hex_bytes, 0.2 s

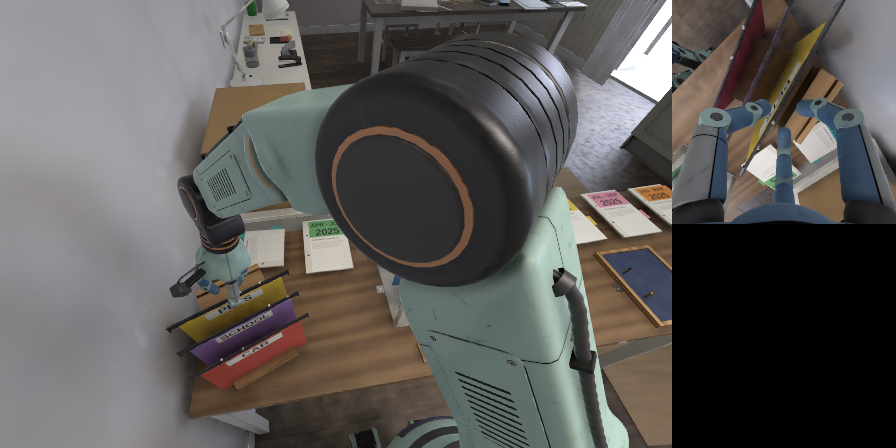R -220 535 271, -18 98 -10, -51 -1 86, 33, tips 0 -25 147, 21 12 147, -21 12 146. Base. Camera 1538, 0 77 64, 100 0 0

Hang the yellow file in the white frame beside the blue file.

7FB80081F800800800C51800800800800800800800800800800800800
